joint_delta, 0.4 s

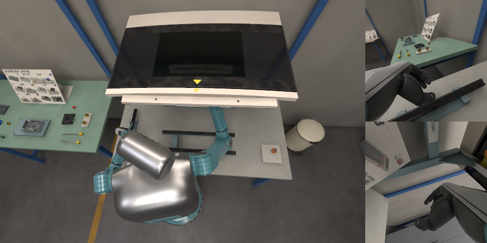R joints 35 33 6 118 -33 -101 7, 446 -560 365, -6 -70 -71, 63 -58 52, 29, tips 14 16 124, 15 77 126, 6 43 74. L joints 19 21 -31 121 -21 -105 111, 483 245 130, 52 -12 -85, -24 -97 -1, 23, tips 15 -28 124, 22 -66 125, 4 -65 126. Torso joints 332. Base. Camera -134 -179 1336, 44 0 -90, -17 -98 -8

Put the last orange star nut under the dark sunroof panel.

R485517714466600530517501t500500500i501499500m500500500 L500500500499500500500500t500499500m500500500 B500500500
